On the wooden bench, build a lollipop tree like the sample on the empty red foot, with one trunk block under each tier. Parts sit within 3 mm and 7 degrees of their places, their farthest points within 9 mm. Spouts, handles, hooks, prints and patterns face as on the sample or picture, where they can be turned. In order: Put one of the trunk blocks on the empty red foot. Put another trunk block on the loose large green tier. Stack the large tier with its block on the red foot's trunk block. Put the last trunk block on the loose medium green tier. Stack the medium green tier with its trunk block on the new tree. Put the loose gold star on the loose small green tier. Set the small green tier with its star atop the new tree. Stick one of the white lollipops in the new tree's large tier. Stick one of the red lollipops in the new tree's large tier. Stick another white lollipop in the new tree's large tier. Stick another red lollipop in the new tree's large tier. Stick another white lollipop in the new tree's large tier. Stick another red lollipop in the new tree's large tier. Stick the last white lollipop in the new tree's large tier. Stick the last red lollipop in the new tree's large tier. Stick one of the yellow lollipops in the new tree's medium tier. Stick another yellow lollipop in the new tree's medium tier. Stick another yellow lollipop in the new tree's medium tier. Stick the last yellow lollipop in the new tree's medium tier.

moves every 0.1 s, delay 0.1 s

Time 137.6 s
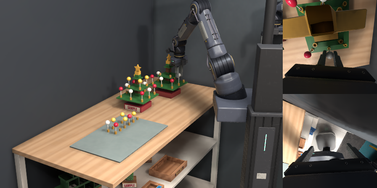C520 R692649850500600500600500492110e731575784 L559703878502600507574494567023e580587825

L501509498503500498500
L500507497506500496500
hold
hold
hold
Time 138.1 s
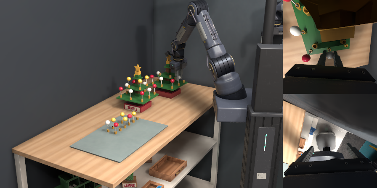C520 R692649850500600500600500492110e731575784 L559706877506599512573487567023e576588825

L500500500
L500500499
hold
L501499499501500500514
hold
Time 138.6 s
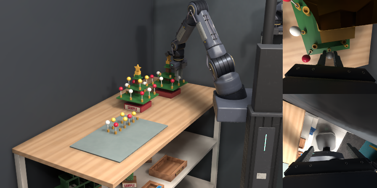C520 R692649850500600500600500491110e731575784 L559707877506599512574488567023e576588825

hold
hold
hold
hold
L500497499
